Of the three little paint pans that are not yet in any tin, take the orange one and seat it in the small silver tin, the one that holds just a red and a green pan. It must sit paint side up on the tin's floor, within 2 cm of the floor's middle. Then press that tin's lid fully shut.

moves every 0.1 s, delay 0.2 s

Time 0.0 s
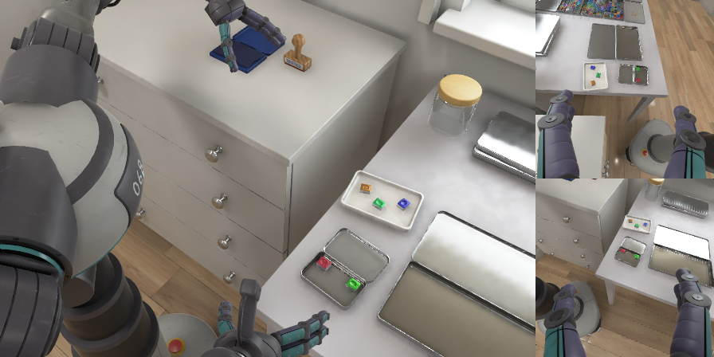C550 R500612303531562572595483473083t500450596i508549597m492549597e447604237 L496608404556562445433494426083t500550596i508451597m492451597e425603448

hold
R506507503500502500500t500504500i500496500m500496500 L508506498502499501500t500496500i500504500m500504500
R516518509499504501500t500507500i500493500m500493500 L520516495505498503500t500493500i500507500m500507500
R522528514498507502500t500510500i500490500m500490500 L530525493507497505500t500490500i500510500m500510500
R524535518497508502500t500510500i500490500m500490500 L536530492508496506500t500489500i500511500m500511500
R521540520497508501500t500509500i500489500m500489500 L537532491509496506500t500491500i500511500m500511500
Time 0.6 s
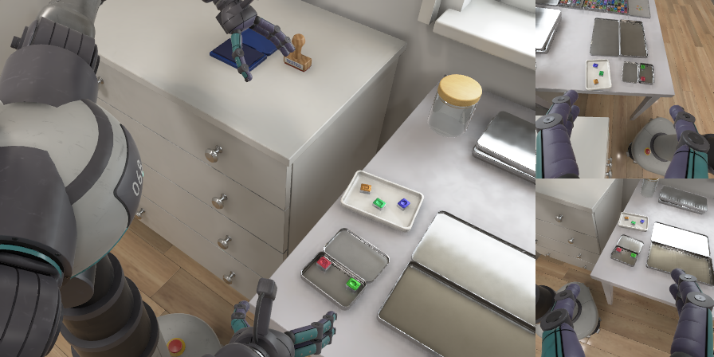C550 R506620306535564569593484467074t500457596i508542597m492542597e452599238 L504614402555567450435496424074t500543596i508458597m492458597e431594448

R517542521498508501500t500507500i500489500m500489500 L537534491509496505500t500493500i500511500m500511500
R511543522498508501500t500506500i500489500m500489500 L536535491509496505500t500495500i500511500m500511500
R506544522498507501500t500505500i500489500m500489500 L534536490510496506500t500495500i500511500m500511500
R503544522498507501500t500506500i500496500m500496500 L533538490510495506500t500494500i500512500m500512500e549498472
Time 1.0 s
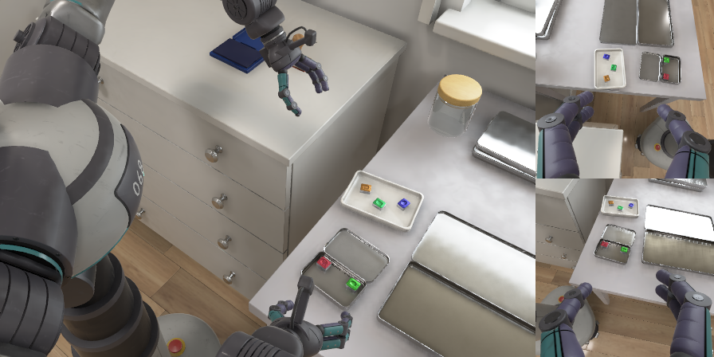C550 R514638315541568561589485457052t500466597i508529597m492529597e469591244 L520629398551578463440501420052t500534596i508471597m492471597e452581441

R502544521498508501500t500507500i500495500m500495500 L532538491509496505500t500493500i500505500m500505500
R500539518499508501500t500508500i500496500m500496500e519536518 L531538492508496505500t500492500i500505500m500505500
R498531514499506501500t500498499i500498499m500498499e509534512 L531538493509496505500t500492500i500503500m500503500
R498520508499504501500t500509498i500489498m500489498e503524507 L527534493508496505500t500495500
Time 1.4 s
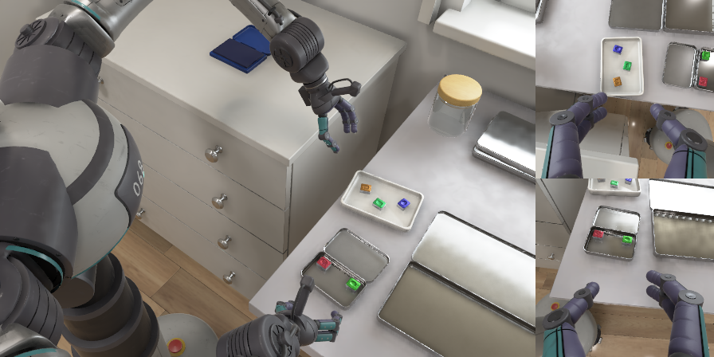C550 R515657324546570555584485448037t500474597i508523597m492523597e482603253 L535647394545586478445508417035t500526597i508480597m492480597e473583428

R499508503500502500500t500502500i500499500m500499500 L521527494506497504500t500494500
Rt500505500 L513517497504498502500t500496499i500504499m500504499
L505507499t500491497i500507498m500507498
Rt500501500 Lt500499500i500500499m500500499
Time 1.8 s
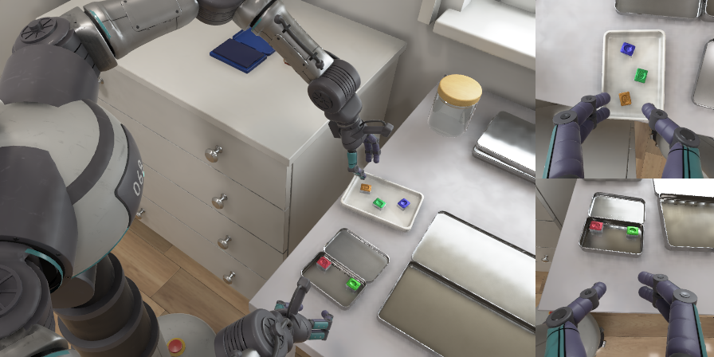C550 R514663327547570553583486445030t500478596i508519597m492519597e482610255 L544659392541591489448513415025t500519596i508483597m492483597e483591416

R500500500 Li500498500m500498500
hold
Li500498501m500498501
hold
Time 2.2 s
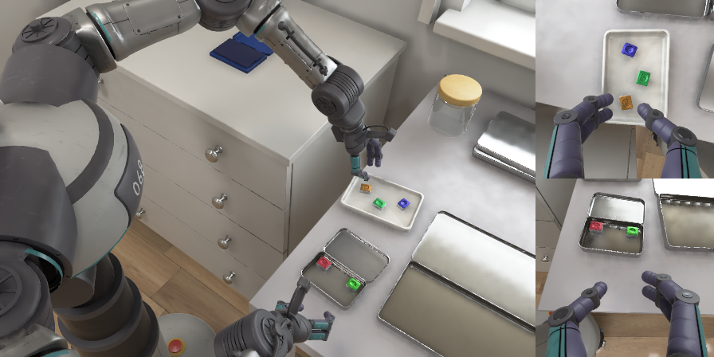C550 R515663326547570553583486445030t500479596i508520597m492520597e482610255 L544660392541591489448513415024t500518596i508483597m492483597e483592416

L500499501
hold
L500499500
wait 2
L501510500
L502521500
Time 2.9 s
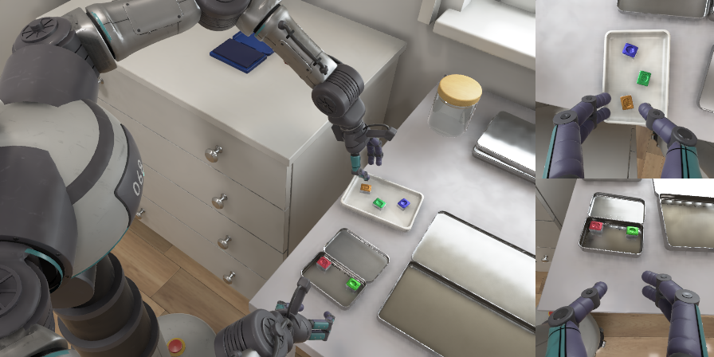C550 R515663326547570553583486445030t500479596i508520597m492520597e482610255 L544659392541591489448513415024t500518596i508483597m492483597e483592416

L502523500
L501520500t500497500i500502500m500502500
L500516500t500494500i500505500m500505500
L500512500i500505500m500505500
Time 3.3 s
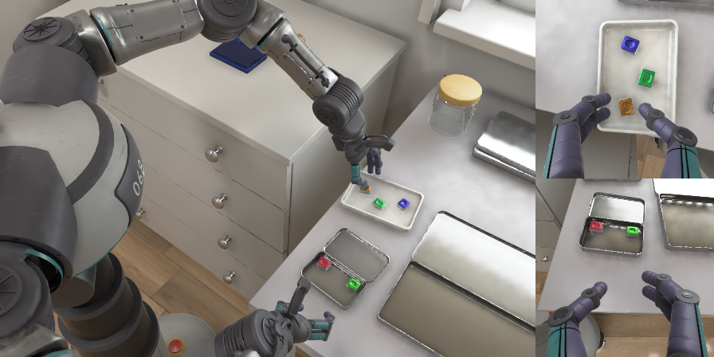C550 R515663326547571553583486445030t500479596i508520597m492520597e482610255 L545667392541591489448513415024t500518596i508483597m492483597e485598414

L500507500t500494500i500505500m500505500
Lt500498500i500502500m500502500
Lt500494498i500504499m500504499
Lt500493497i500505498m500506498
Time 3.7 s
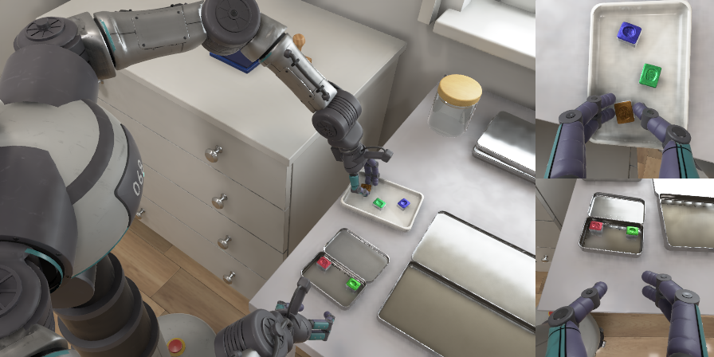C550 R515663326547571553583486445030t500479596i508520597m492520597e482610255 L545672392541591489448513415013t500512596i508488597m492487597e485601413

L499498499
L498491495t500494498i500504499m500508498
L495484489500502500500m500508497
L490482477500506501500e500483499
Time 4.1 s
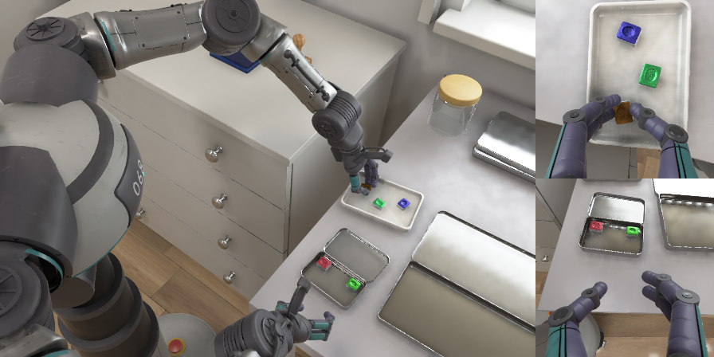C550 R515663326547571553583486445030t500479596i508520597m492520597e482610255 L545671392541591489449513415009t500510595i508492595m492487597e485599413

L486483467501510501500m500509497e501483495
L483487460501512501500e503484489
L481491457500513501500e504487486
L480494455500514501500e504490484
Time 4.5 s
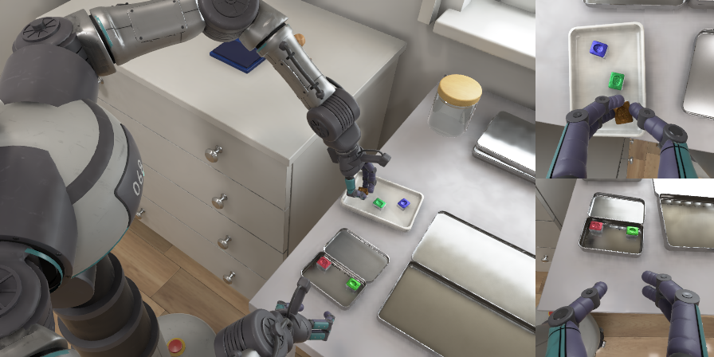C550 R515663326547571553583486445030t500479596i508520597m492520597e482610255 L540664380539591486439513422007t500509596i508494595m492487597e486591410

L481496455500514501500
L481498456500513501500
L482501458500512501500
L485506465500511501500
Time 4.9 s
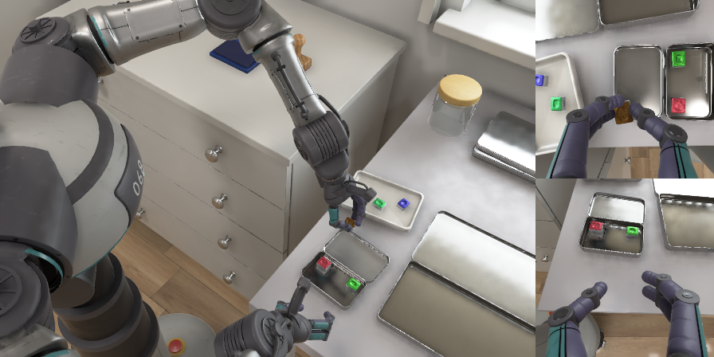C550 R515663326547571553583486445030t500479596i508520597m492520597e482610255 L531662360533592478424512436007t500509596i508494595m492487597e488588401

L488509474500509500500
L493506486
L498502496
hold
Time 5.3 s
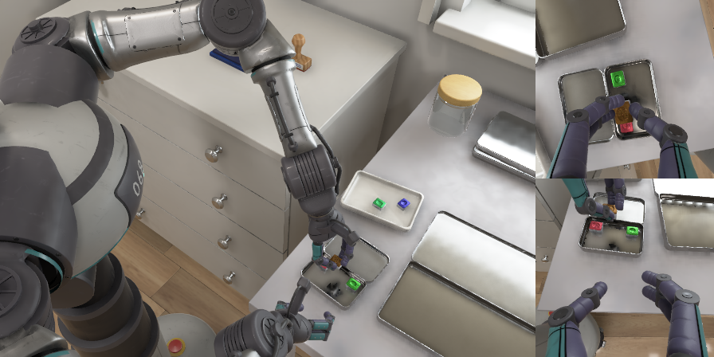C550 R515663326547571553583486445030t500479596i508520597m492520597e482610255 L525664347529592474415512448007t500509596i508494595m492487597e489589394

hold
L500509501e501509501
L499518502500501500500
L499517502
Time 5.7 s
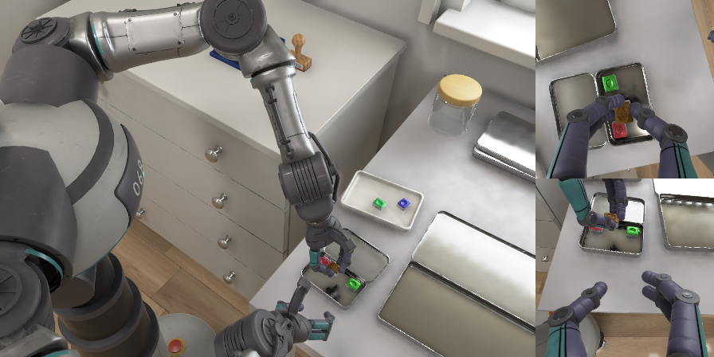C550 R515663326547570553583486445030t500479596i508520597m492520597e482610255 L525665346529592474415512448007t500509596i508494595m492487597e490591394

L500512501t500496499m500507498
L500508500t500499500m500502500
Lt500501500m500499500
Li500499500
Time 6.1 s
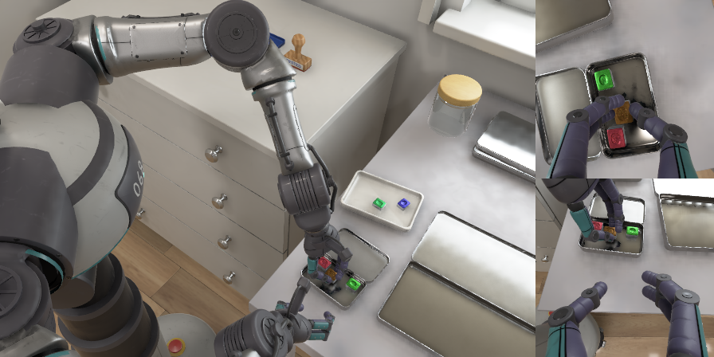C550 R515663326547570553583486445030t500479596i508520597m492520597e482610254 L525672347529592474415512449008t500510596i508494595m492487597e490595393

L500500500i500498500m500499499
Lt500501500
Lt500503500i500496500m500497500
Lt500506500i500493501m500495500
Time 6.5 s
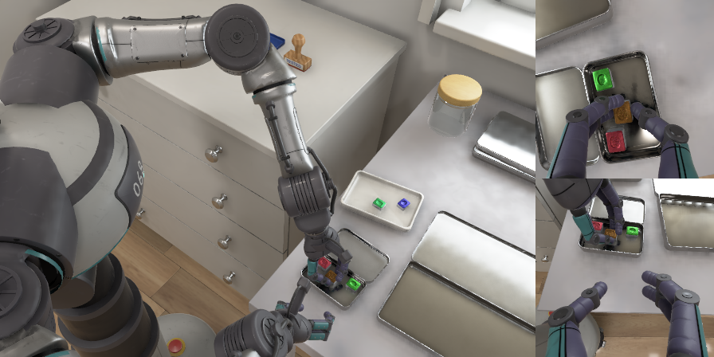C550 R515663326547570553583486445030t500479596i508520597m492520597e482610254 L525672347529592474415512449010t500511596i508493595m492486597e490595393

L501495502500499500500i500492501m500497500
L504488505500498501500t500504500m500499500
R501501504 L511485511498495501500i500496501m500501500
R502504511 L519486518496491502500
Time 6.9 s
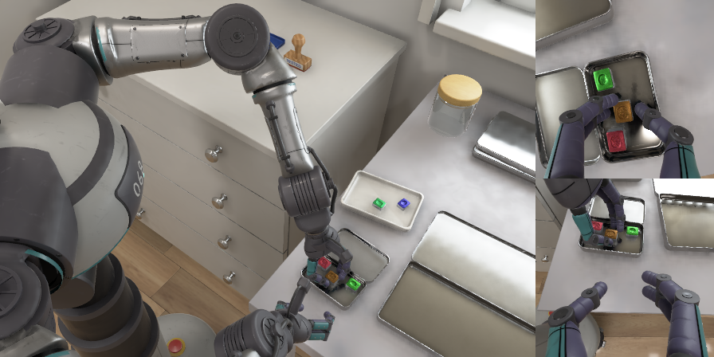C550 R515663326547570553583486445030t500479596i508520597m492520597e482610254 L525671347529592474415512448021t500516596i508487596m492482597e490594394

R504507519e509513515 L523491523495488503500t500503500i500496501m500498500
R505510523 L524497524494487503500t500504500i500496500m500497500
R504513521 L522502522495488502500i500496500
R503514516500501500500e504518515 L518507517496490502500
